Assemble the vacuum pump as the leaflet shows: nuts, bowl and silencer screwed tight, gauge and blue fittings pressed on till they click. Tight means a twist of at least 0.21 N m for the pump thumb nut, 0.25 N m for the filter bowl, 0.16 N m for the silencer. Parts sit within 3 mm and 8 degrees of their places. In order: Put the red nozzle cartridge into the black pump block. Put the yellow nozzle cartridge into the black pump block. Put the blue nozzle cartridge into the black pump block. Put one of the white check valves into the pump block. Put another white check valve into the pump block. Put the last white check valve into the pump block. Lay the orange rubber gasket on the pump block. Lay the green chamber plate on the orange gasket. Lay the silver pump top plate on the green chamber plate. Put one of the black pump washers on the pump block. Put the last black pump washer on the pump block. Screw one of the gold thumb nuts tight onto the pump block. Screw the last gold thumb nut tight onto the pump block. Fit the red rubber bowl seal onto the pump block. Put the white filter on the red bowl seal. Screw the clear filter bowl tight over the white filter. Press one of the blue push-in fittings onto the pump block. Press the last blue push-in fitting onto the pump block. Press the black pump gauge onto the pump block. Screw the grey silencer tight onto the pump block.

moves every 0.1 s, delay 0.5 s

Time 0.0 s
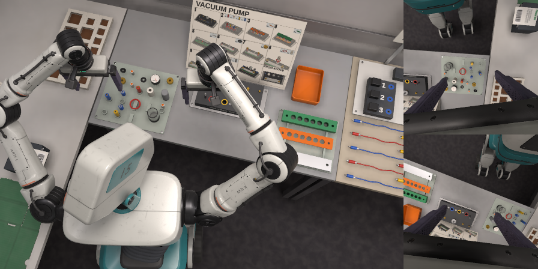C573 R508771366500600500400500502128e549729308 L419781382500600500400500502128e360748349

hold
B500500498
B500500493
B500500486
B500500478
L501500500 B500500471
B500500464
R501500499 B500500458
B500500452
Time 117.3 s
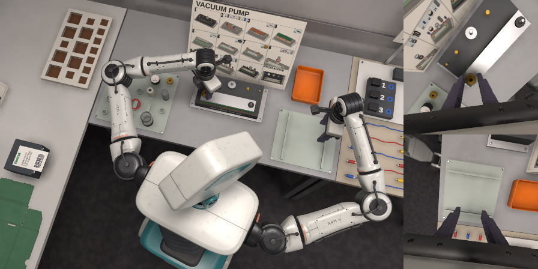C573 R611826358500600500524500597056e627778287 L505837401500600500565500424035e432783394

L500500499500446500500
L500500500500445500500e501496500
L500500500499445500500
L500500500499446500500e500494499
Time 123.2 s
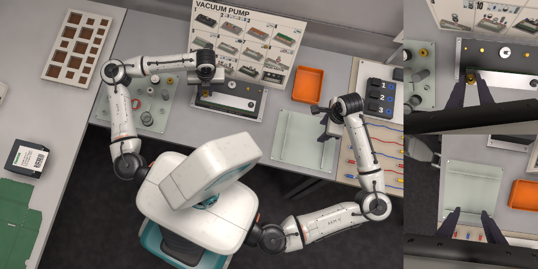C573 R611826358500600500524500597056e627778287 L505837401500600500600500490027e432782394

L500500500500531500509
L500500500500511500500
hold
hold
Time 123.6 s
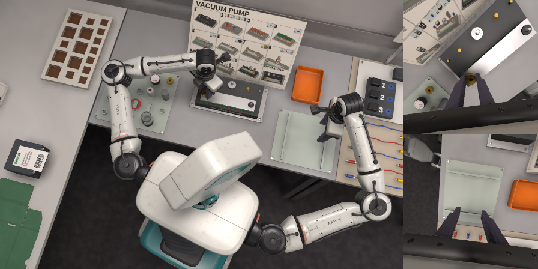C573 R611826358500600500524500597056e627778287 L505837401500600500560500420027e432783394

hold
hold
hold
L500500500500477500500
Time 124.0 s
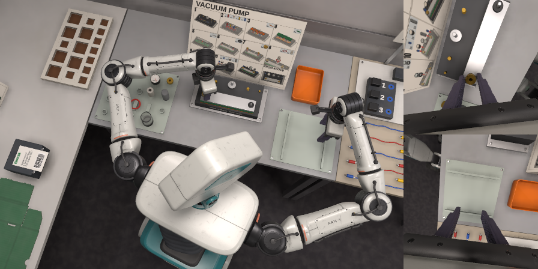C573 R611827358500600500524500597056e627778287 L505837401500600500525500403036e432783394

L500500500500453500500
L500500500500446500500
L500500500500446500500e501497500
L500500500500445500500
L500500500500445500500e498494499
L499501500500445500500
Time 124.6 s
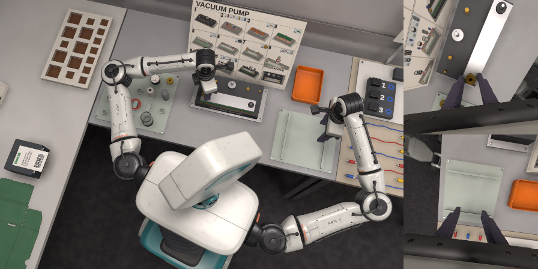C573 R611827358500600500524500597056e627778287 L505837401500600500538500408036e432783394

L500499500500446500500
L500500500500446500500
L500500500500445500500
L500500500499445500500e499494499
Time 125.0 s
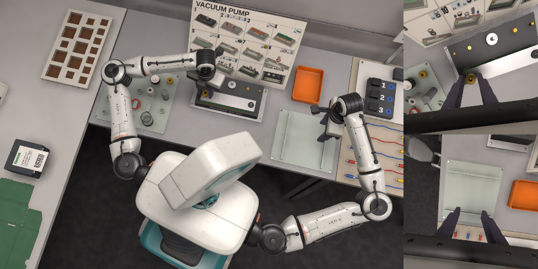C573 R611826358500600500524500597056e627778287 L505837401500600500594500466036e432782394

L500500500499446500500
L500500500500446500500
L500500500500445500500
L500500500500445500500e499494499
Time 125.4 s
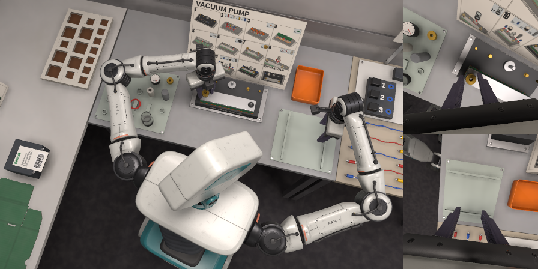C573 R611826358500600500524500597056e627778287 L505837401500600500588500547036e431781394

L500500500500446500500
L500500500500446500500
L500500500499445500500
L500500500499445500500e500495499
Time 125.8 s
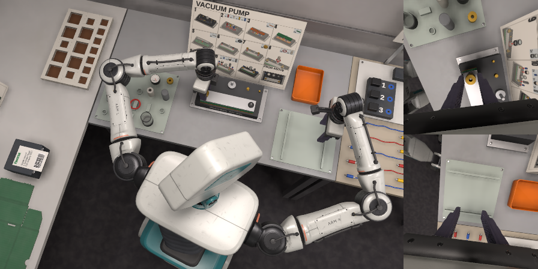C573 R611826358500600500524500597056e627778287 L505837401500600500525500597036e431779394

L500500500500445500500
L501500500500446500500
L500500500500446500500
L500500500500445500500e500494499
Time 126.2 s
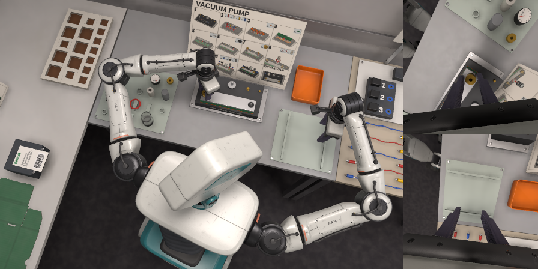C573 R611826358500600500524500597056e627778287 L505837401500600500445500584036e431778393

L500500500500445500500
L500499500500446500500
L500500500500446500500e499496499
L500500500500445500500
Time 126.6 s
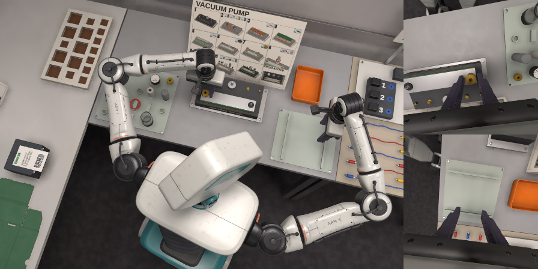C573 R611826358500600500524500597056e627778287 L505837401500600500401500515036e431776393

L500500500500449500500e498493498
L500500500500469500500
L500500500500489499500
hold
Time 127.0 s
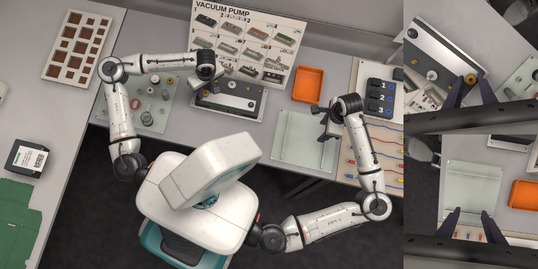C573 R611826358500600500524500597056e627778287 L505837401500600500422500437036e431774393

L500500500500500500464
hold
hold
hold
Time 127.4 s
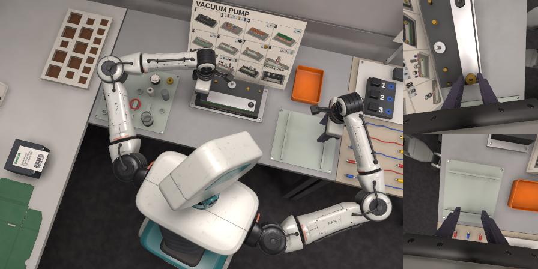C573 R611827358500600500524500597056e627778287 L505837401500600500479500402036e431772392

hold
hold
hold
hold
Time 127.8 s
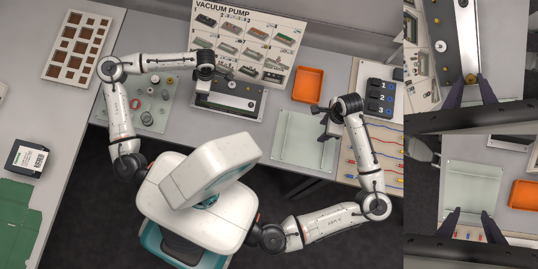C573 R611826358500600500524500597056e627778287 L505837401500600500481500402036e431772392

hold
hold
L500500500500524500500
L500500500500547500500
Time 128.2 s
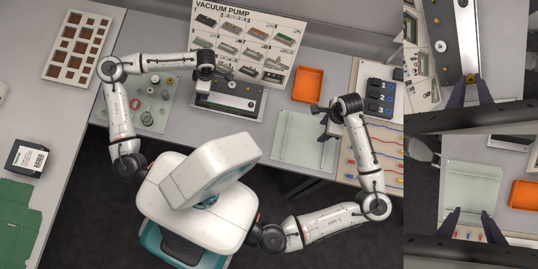C573 R611826358500600500524500597056e627778287 L505837401500600500481500402026e431772392

L500500500500554500500
L500500500500554500500e501504501
L500500500500554500500
L500500500500555500500
L500500500500555500500e501504501
L500500500500555500500
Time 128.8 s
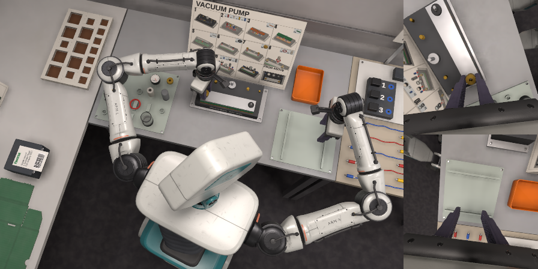C573 R611826358500600500524500597056e627778287 L505837401500600500440500420025e431773393

L500500500500555500500e499501500
L500500500500554500500
L500500500500554500500
L500500500500555500500
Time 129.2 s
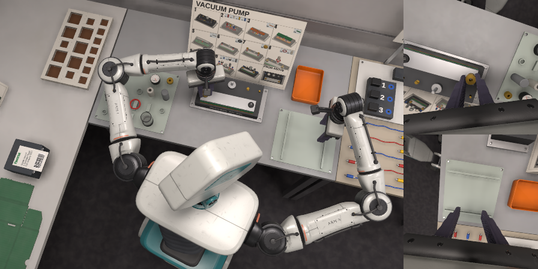C573 R611826358500600500524500597056e627778287 L505837401500600500400500490025e431776393

L500500500500555500500e502504501
L500500500500555500500
L500500500500555500500e499501500
L500500500500554500500
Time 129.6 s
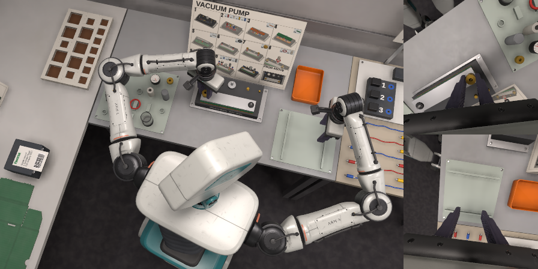C573 R611827358500600500524500597056e627778287 L505837401500600500426500567025e431777393

L500500500500554500500
L500500500500555500500
L500500500500555500500e499501500
L500500500500555500500
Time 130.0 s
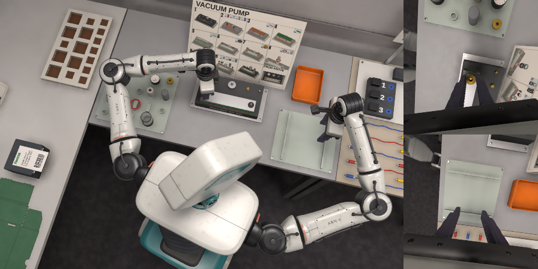C573 R611826358500600500524500597056e627778287 L505837401500600500500500600025e431779394

L500500500500555500500
L500500500500554500500
L500500500500554500500e500501500
L500500500500555500500
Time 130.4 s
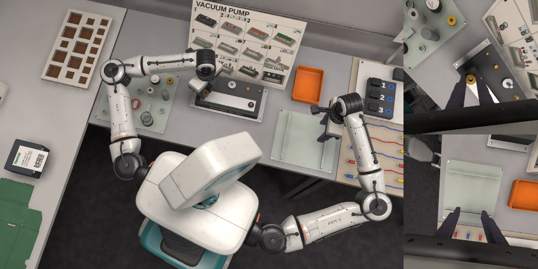C573 R611826358500600500524500597056e627778287 L505837401500600500574500567025e431781394

L500500500500555500500
L500500500500555500500
L500500500500555500500e499501500
L500500500500551500510
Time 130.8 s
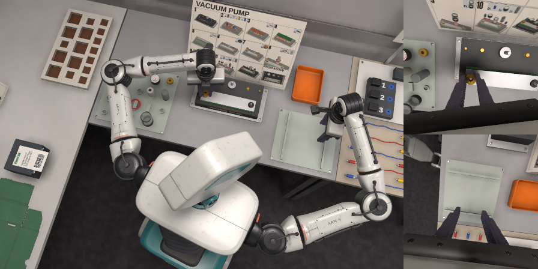C573 R611827358500600500524500597056e627778287 L505837401500600500600500491025e432782394

L500500500500531500500
L500500500500511500500
hold
hold
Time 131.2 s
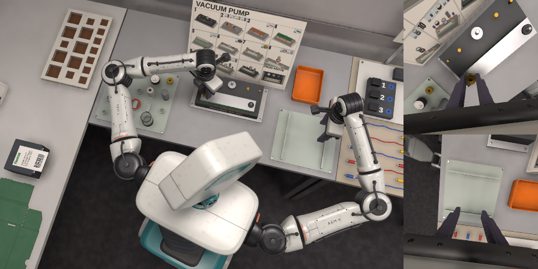C573 R611826358500600500524500597056e627778287 L505837401500600500560500420025e432784394

hold
hold
hold
L500500500500476500500
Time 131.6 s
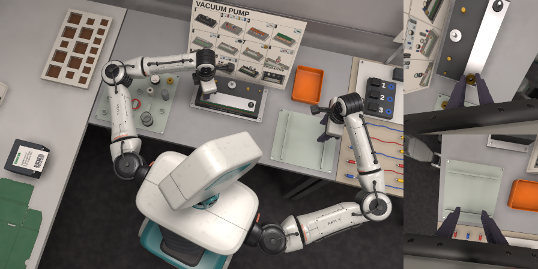C573 R611826358500600500524500597056e627778287 L505837401500600500525500403034e432784394

L500500500500453500500
L500500500500446500500e498494499
Re500497499 L500500500500446500500
L500499501500445500500
L500500500500445500500
L500501500500446500500
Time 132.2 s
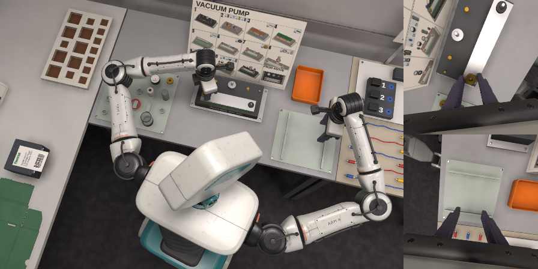C573 R611826358500600500524500597056e627778287 L505837401500600500539500408035e432784394

L500500500500446500500
L500500500500445500500
L500500500500445500500e499494499
L500500500500445500500
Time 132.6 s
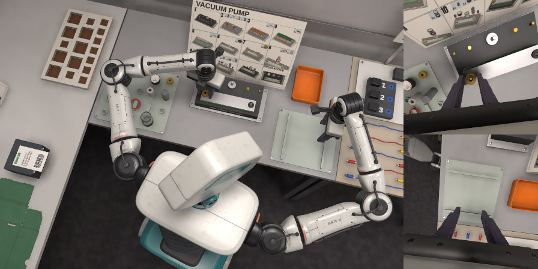C573 R611826358500600500524500597056e627777287 L505837401500600500594500466035e432781394

L500499500500446500500
L500500500500446500500
L500500500500445500500e499495499
L500500500500445500500
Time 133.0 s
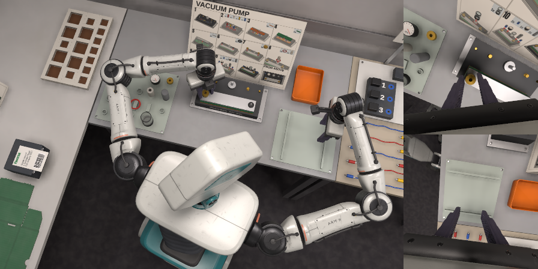C573 R611826358500600500524500597056e627777287 L505837401500600500588500547035e431782394

L500500500499446500500
L500500500499446500500
L500500500500445500500e498494499
L500500500500445500500
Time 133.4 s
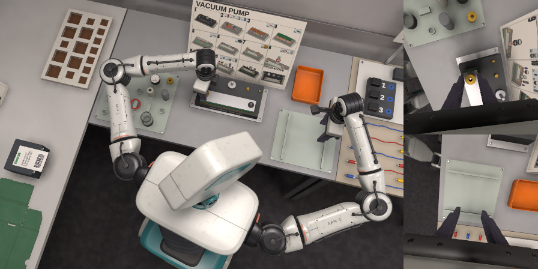C573 R611826358500600500524500597056e627777287 L505837401500600500525500597035e431780394

L500500500500445500500
L500500500500446500500
L500500500500446500500e500495499
L500500499500445500500
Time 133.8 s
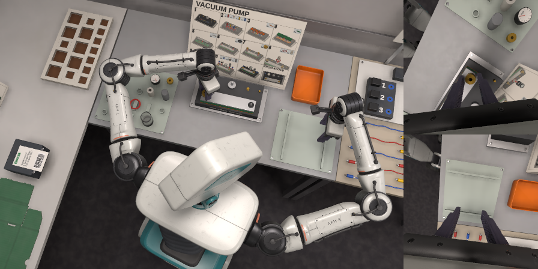C573 R611826358500600500524500597056e627778287 L505837401500600500445500584035e431779394

L500500500500445500500
L500500500500446500500e500495499
L500500500500446499500
L500500500500445499500
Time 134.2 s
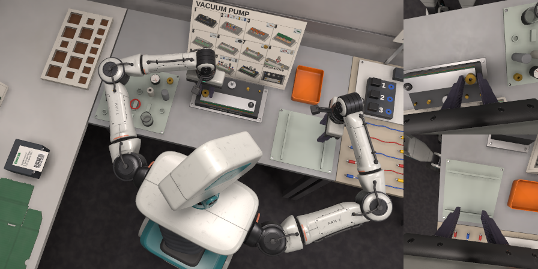C573 R611827358500600500524500597056e627777287 L505837401500600500401500515035e431777393

L500500500500449500500e500495499
L500500500500468500500
hold
hold
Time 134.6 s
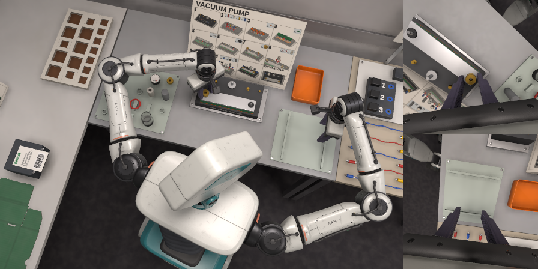C573 R611827358500600500524500597056e627777287 L505837401500600500422500437035e431774393

L500500500500500500465
hold
hold
hold
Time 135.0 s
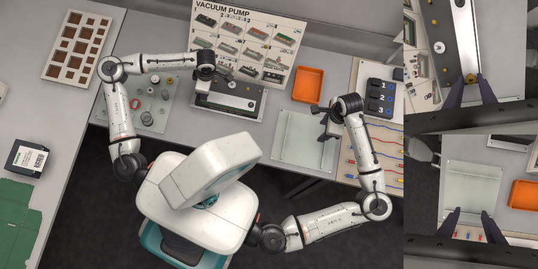C573 R611826358500600500524500597056e627777287 L505837401500600500480500402035e431773392

hold
hold
hold
hold
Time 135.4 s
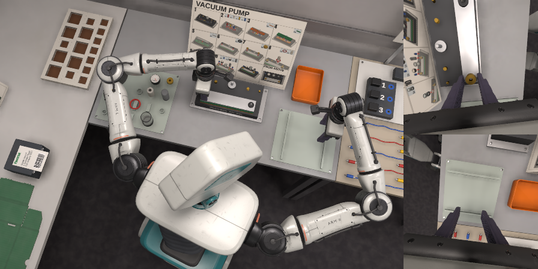C573 R611827358500600500524500597056e627777287 L505837401500600500481500402034e431773392

L500500500500524500500
L500500500500547500500
L500500500500554500500e500501500
L500500500500554500500
L500500500500555500500
L500500500500555500500
L500500500500554500500
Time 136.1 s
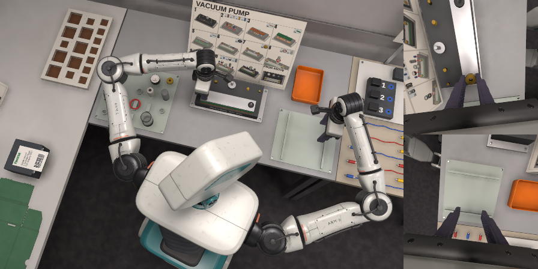C573 R611826358500600500524500597056e627777287 L505837401500600500467500406027e431773393

L500500500500554500500e502503501
L500500500500555500500
L500500500500555500500
L500500500500555500500e500501500
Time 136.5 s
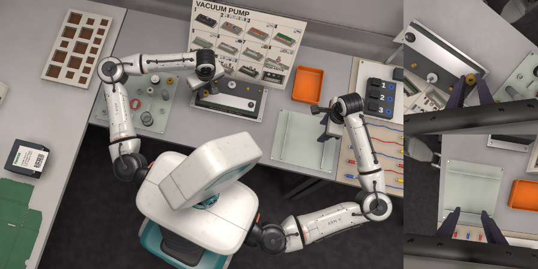C573 R611827358500600500524500597056e627777287 L505837401500600500408500460027e431775393

L500500500500555500500
L500500500500555500500
L500500500500555500500
L500500500500554500500e499501500
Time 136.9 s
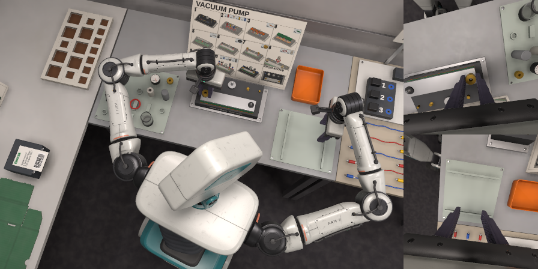C573 R611826358500600500524500597056e627777287 L505837401500600500409500541027e431777393

L500500500500554500500
L500500500500555500500
L500500500500555500500
L500500500500555500500e499501500
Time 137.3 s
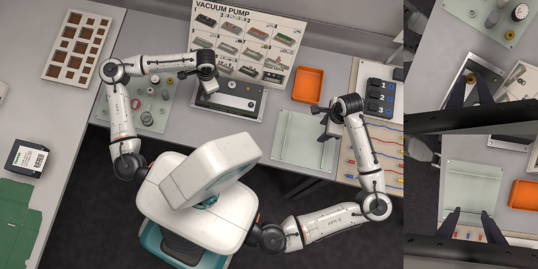C573 R611827358500600500524500597056e627777287 L505837401500600500470500595027e431779394

L500500500500555500500
L500500500500554500500
L500500500500554500500
L500500500500555500500e499501500
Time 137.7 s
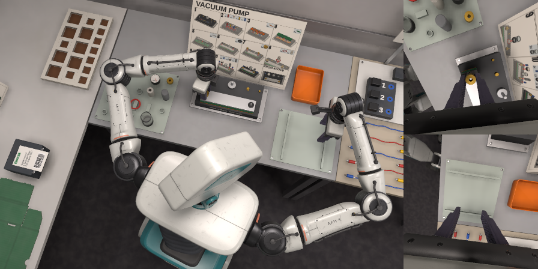C573 R611826358500600500524500597056e627777287 L505837401500600500550500587027e431780394

L500500500500555500500
L500500500500555500500
L500500500500555500500
L500500500500555500500e499501500
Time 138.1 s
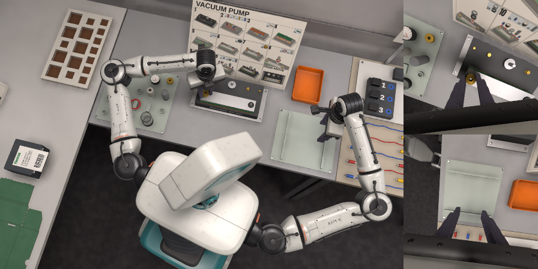C573 R611826358500600500524500597056e627777287 L505837401500600500598500521027e432782394

L500500500500551500510
L500500500500531500509
L500500500500511500500
hold
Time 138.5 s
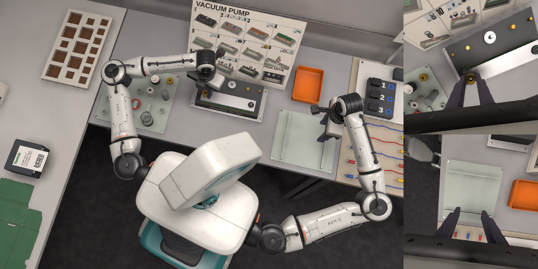C573 R611826358500600500524500597056e627777287 L505837401500600500581500442027e432783394

hold
hold
hold
hold
